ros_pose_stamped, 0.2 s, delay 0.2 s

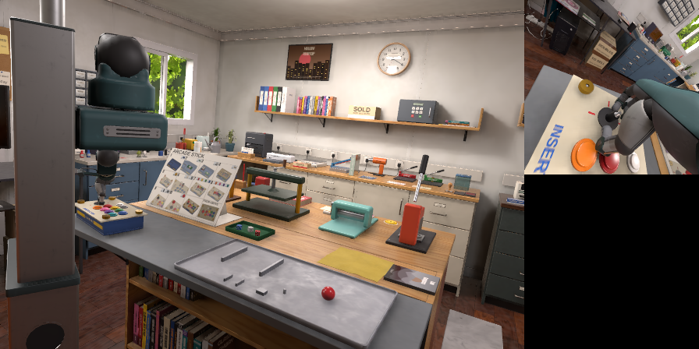R 127 584 59, 0 0 -100, 14 99 0, 19, tips 17 22 107, 18 69 108, 6 44 65. Base. Camera -138 -836 452, 58 80 -16, 82 -57 9
pose: {position: {x: 0.1266, y: 0.5836, z: 0.0591}, orientation: {x: 0.068, y: 0.998, z: 0.001, w: 0.001}}
gripper: {position: 0.0192}
thumb: {thumb_x: 0.0167, thumb_y: 0.0223, thumb_z: 0.1071}
index: {index_x: 0.0175, index_y: 0.0689, index_z: 0.1080}
middle: {middle_x: 0.0063, middle_y: 0.0440, middle_z: 0.0651}
base: {forward: 0.0000, left: 0.0000, turn_left: 0.000}

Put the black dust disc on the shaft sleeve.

pose: {position: {x: 0.1266, y: 0.5834, z: 0.0570}, orientation: {x: 0.068, y: 0.998, z: 0.001, w: 0.001}}
gripper: {position: 0.0230}
thumb: {thumb_x: 0.0167, thumb_y: 0.0183, thumb_z: 0.1072}
index: {index_x: 0.0174, index_y: 0.0719, index_z: 0.1080}
middle: {middle_x: 0.0063, middle_y: 0.0440, middle_z: 0.0661}
